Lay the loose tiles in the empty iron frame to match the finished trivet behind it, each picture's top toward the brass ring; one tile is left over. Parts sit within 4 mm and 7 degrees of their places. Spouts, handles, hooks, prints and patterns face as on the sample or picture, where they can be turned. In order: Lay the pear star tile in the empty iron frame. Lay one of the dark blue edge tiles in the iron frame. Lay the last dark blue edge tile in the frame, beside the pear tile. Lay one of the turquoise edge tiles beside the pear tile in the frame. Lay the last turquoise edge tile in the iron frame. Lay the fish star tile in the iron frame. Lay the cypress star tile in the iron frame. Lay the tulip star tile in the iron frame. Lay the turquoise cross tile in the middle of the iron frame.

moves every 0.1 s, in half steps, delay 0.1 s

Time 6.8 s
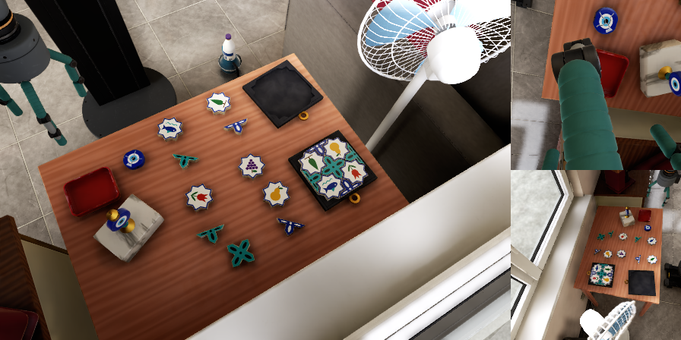C567 R403648342497599486600503495128e377544394

hold
B502500505
B508500518
B517500535
B524499550
B529498561
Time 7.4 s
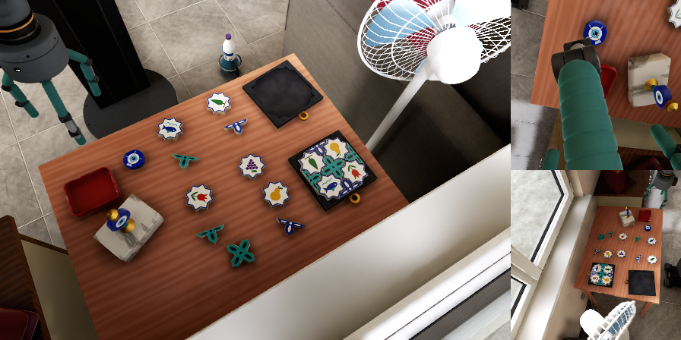C567 R415648341498599485600502502128e383544392

B530498565
B529496563
B526495556
B520495543
B512496528
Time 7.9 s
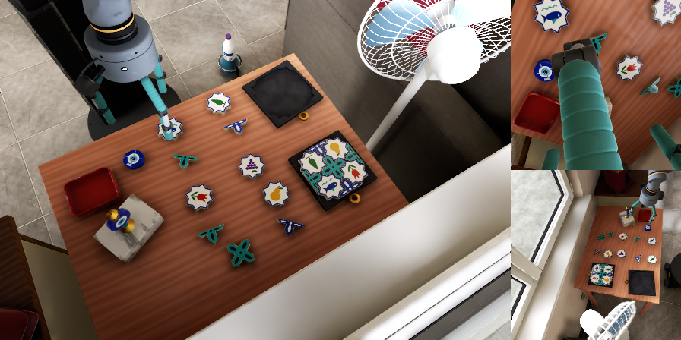C567 R452648343500599485597503524128e410544386

B504499511
hold
hold
hold
hold
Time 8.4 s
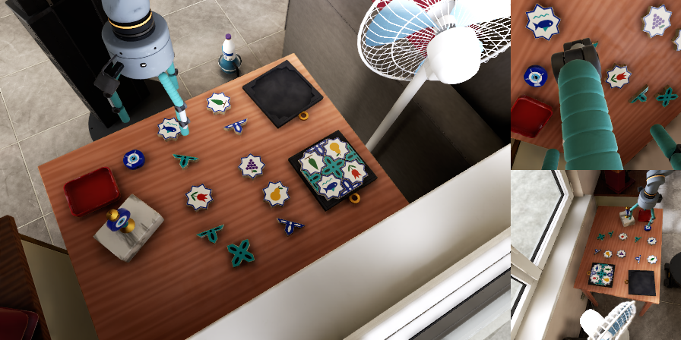C567 R456648345501599485596503527128e415544385

hold
hold
hold
hold
R500502500
R500510500e500510500
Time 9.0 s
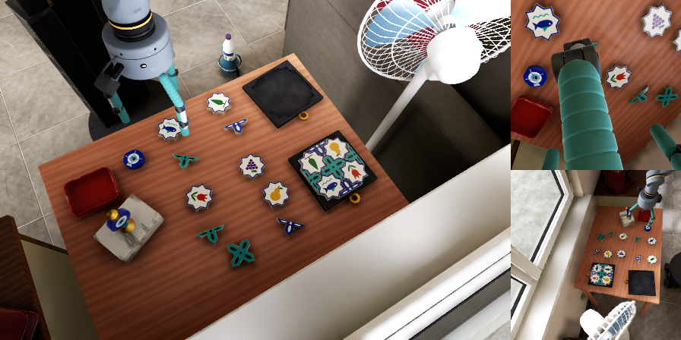C567 R456648344501599486596503528128e415544385

R500524500e500524500
R500538500e500538500
R500550500e501544498
R500550500e502544497
R500542500e501540498
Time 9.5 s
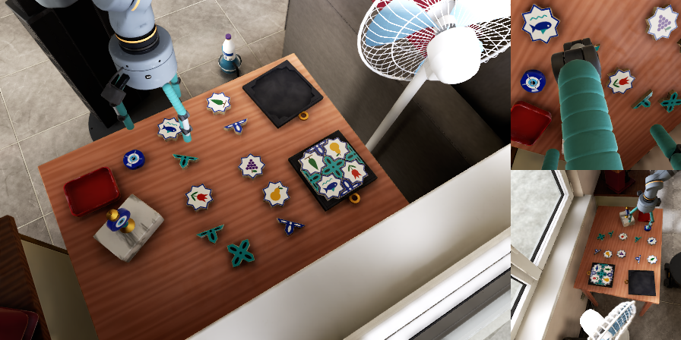C567 R456656345501599486596503528128e416552385

R500536500e500538500
R500538500e500538500
R500540500e500538500
R500536500e499536502
R500534500e499538502
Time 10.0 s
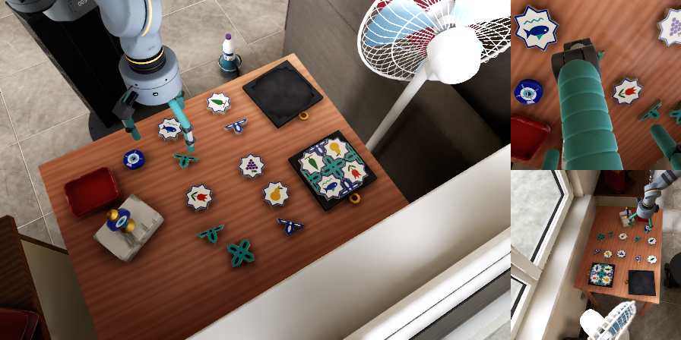C567 R456668345501599486596503528128e416562385

R500528500e495536504
R500514500e496524502
Re499506502
hold
hold
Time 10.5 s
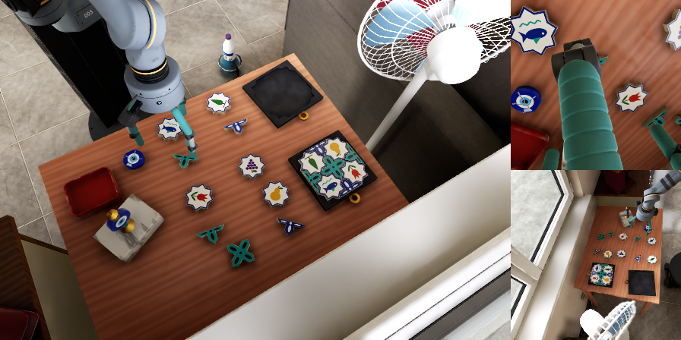C567 R456673345501599486596503528128e415569385

hold
R509502497501506498460
R524502492502512494460
R547504485504522486460
R566508478507532481461
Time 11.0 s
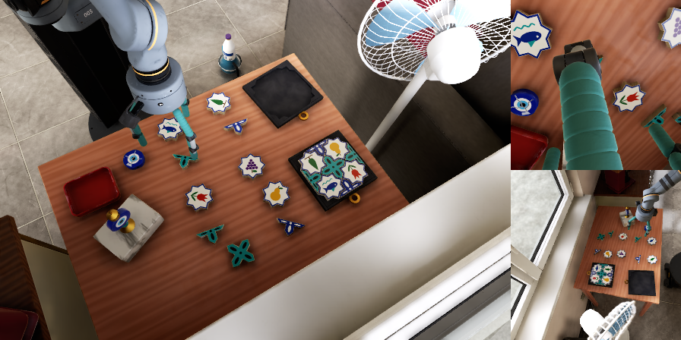C567 R459673344503599486597501523122e416570385

R584514469510544478500
R598520466513550473500
R603524462516554472500
R601526458518554471500
R598530459520554473500
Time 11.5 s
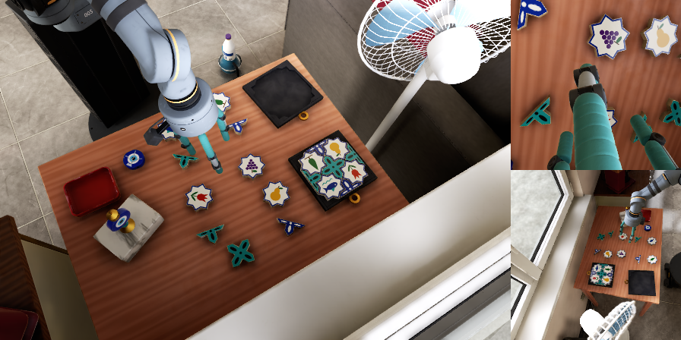C567 R484678335521598494595478476084e430583373

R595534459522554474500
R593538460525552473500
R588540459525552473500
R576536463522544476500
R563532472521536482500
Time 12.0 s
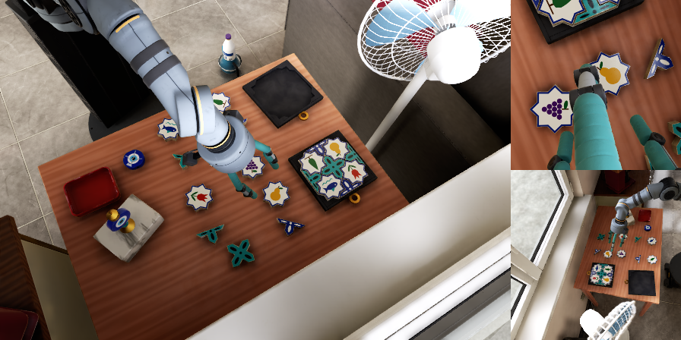C567 R507687326539592501569472433084e439600365

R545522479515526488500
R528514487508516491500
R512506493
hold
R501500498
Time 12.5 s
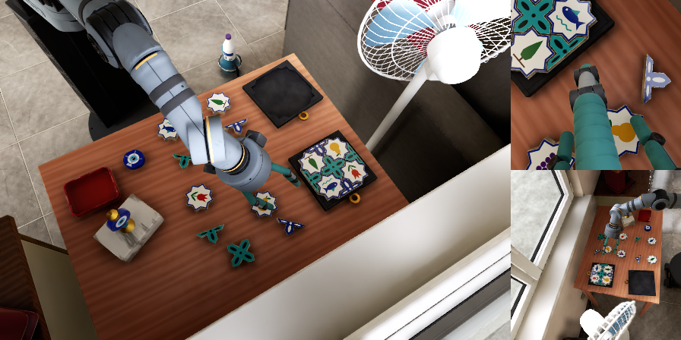C567 R518692321548588504551476417084e444613361

hold
hold
R493500496
R486498489
R474498478500502500500
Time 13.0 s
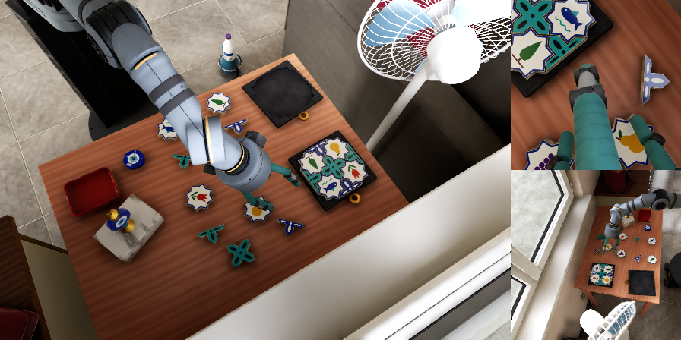C567 R517692321548587503551475418084e443613361

R464500472
R458500468501502498500
R461498468501502498500
R470500476
R483500486500502500500
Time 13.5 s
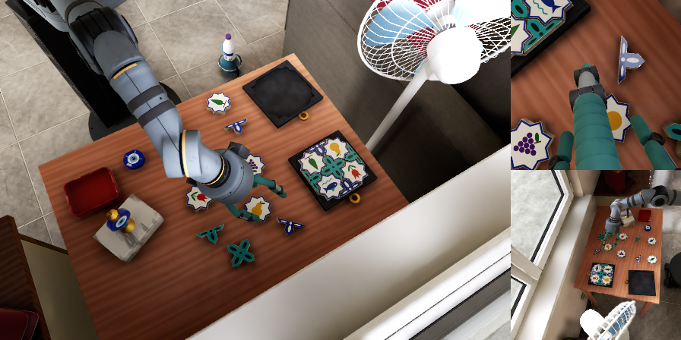C567 R508692313549587503549475417083e437613357

hold
R497500498
hold
hold
R510506499
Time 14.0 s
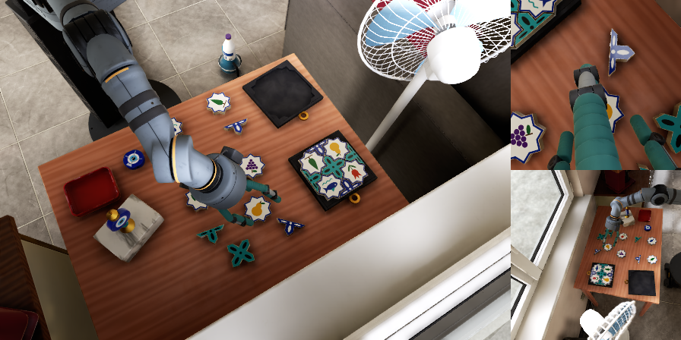C567 R506692311549587502548475416084e436613356

R519514500
R522520502
R516522501
R508522498
R503520499
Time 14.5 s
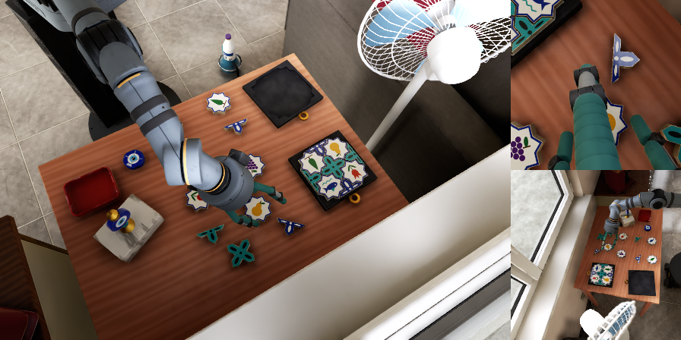C567 R510695312549587503549475416084e439619356

R500516500
R501510498
hold
R500502500
hold
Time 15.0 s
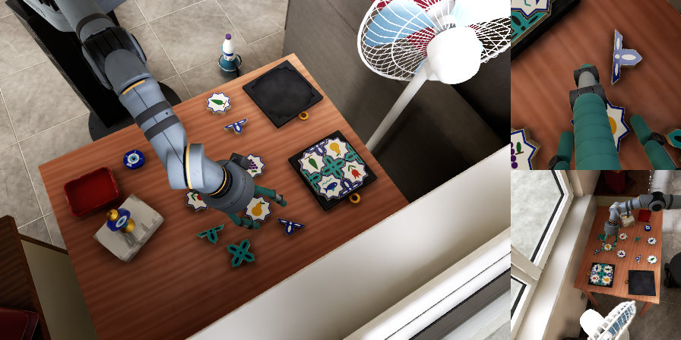C567 R510699311549587502548475416084e439622356

hold
R500500500500500500476
hold
hold
hold
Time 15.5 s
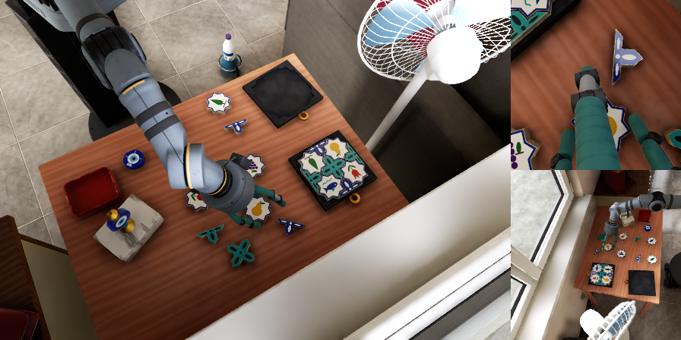C567 R510699312549587502549475416074e439622356

hold
hold
hold
R500494500
R500486500
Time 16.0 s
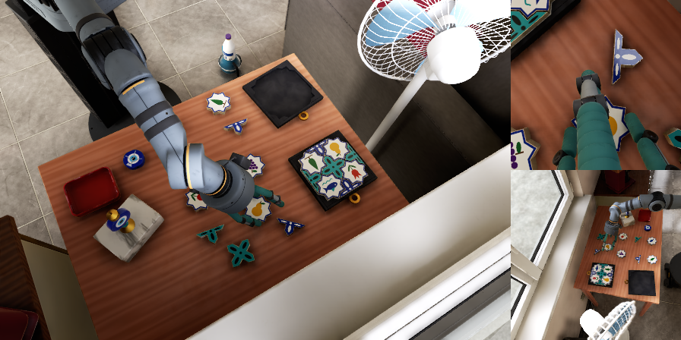C567 R510699312549587502548475416069e439621356

R501478503
R503470507500504500500
R504466519500514500500
R507468538500524500500
R511474560501538503500e498406556
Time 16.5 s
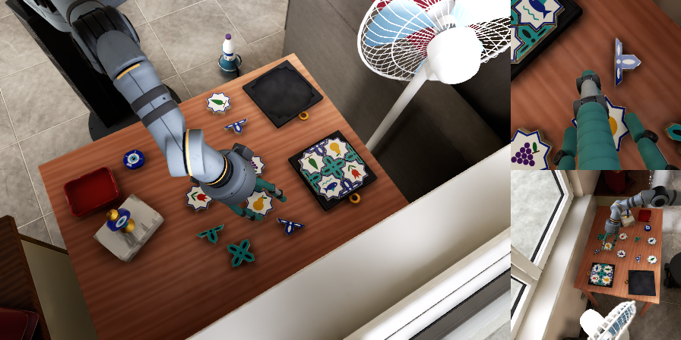C567 R511692314550587499542475413069e439613358

R515484576501548503500
R515492584501552503500
R513498582501552503500
R514502571502544501500
R510502554500534500500
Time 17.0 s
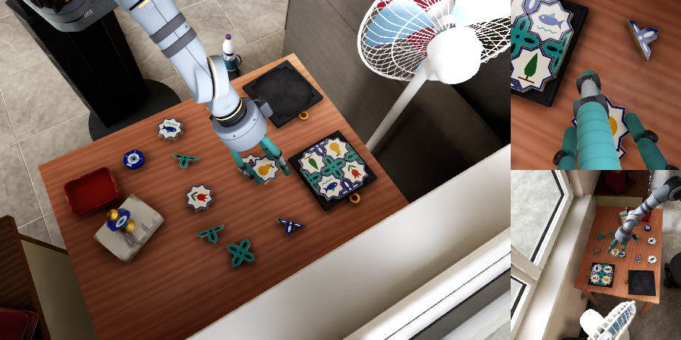C567 R515689336543587476497475403069e446587380

R506502542501528503500
R506502539501526503500
R506502542501528503500
R505502544499528502500
R505502544499528502500e541502581
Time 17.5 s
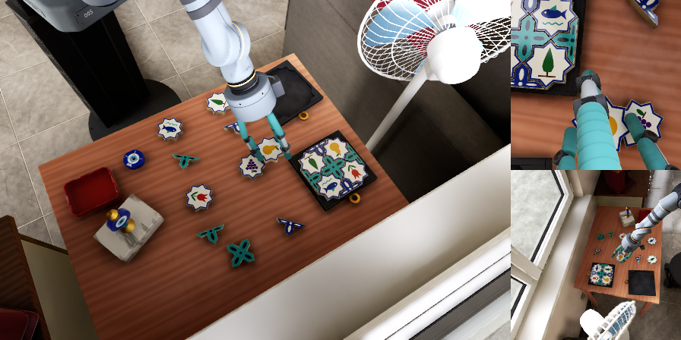C567 R517689347537587468475476406069e456582393

R502502544499530502500e533508578
R503500540499530502500
R507500552499538502500
R510500573499552502500
R511500590498562503500
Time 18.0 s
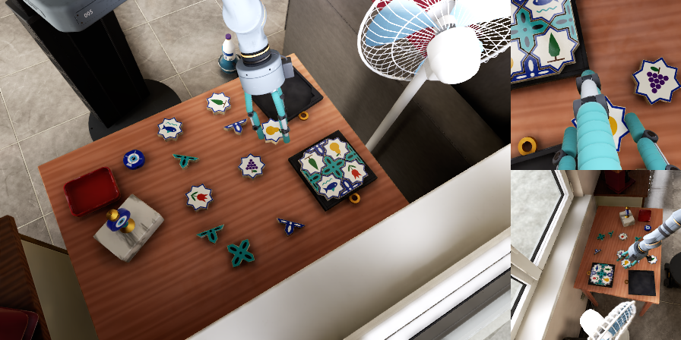C567 R518689361526588459448477418069e464583414

R512498596498564503500
R512500596499564502500
R514504597500562500500
R514508600499562502500
R515512602499562502500
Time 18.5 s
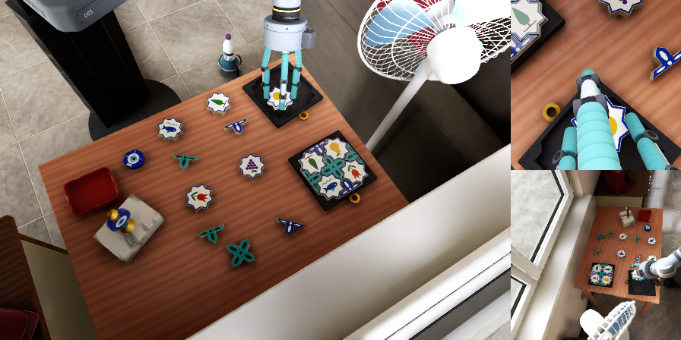C567 R522689390495588452409476466069e478594442

R513514594500556500500
R509514578501548498500
R505512558501536498500
R504510538500524500500
R503506521500512500500
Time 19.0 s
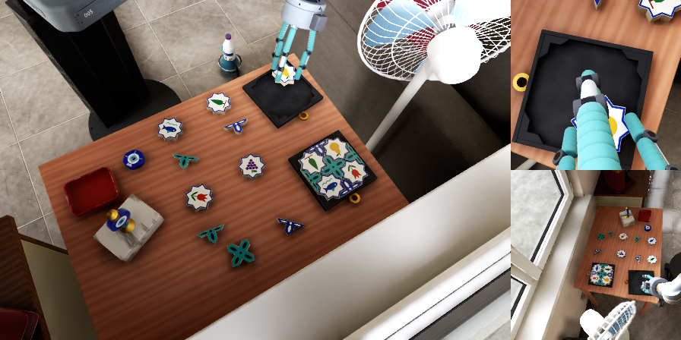C567 R524692409478588457403477502069e486605449

R502502508
hold
hold
hold
R500502500
R498504499500502500500
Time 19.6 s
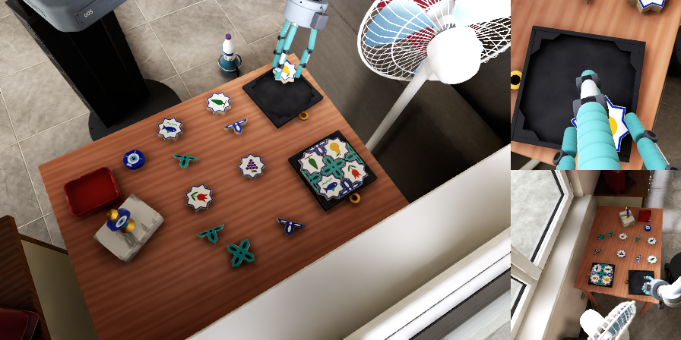C567 R525693411477588458403477506069e487608450

R498508499
R500508500
R500508500
R500508500
R500510500
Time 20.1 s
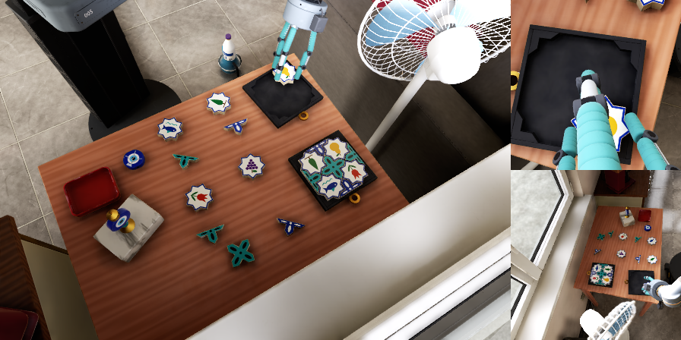C567 R524695411476588458403477506069e487609449

R500510500
R500508500
R500508500
R500506500
hold
